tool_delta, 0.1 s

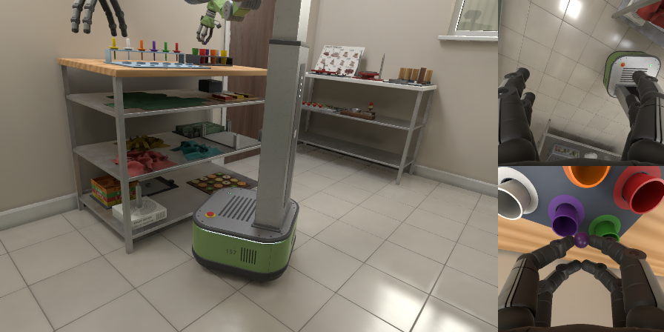R -293 -36 2101, -31 94 13, -40 0 -92, 15, tips 18 -14 147, 18 16 147, -18 7 144, -18 -7 144. L -416 -25 956, 0 100 0, 29 0 96, 126, tips 18 74 147, 18 -74 147, -18 -74 147, -18 74 147. Base. Camera 962, 2 34 94, 100 -7 0

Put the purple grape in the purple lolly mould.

R502478512505500512486t500507498i500490496m500498500r500502499 L500500500 B500500500
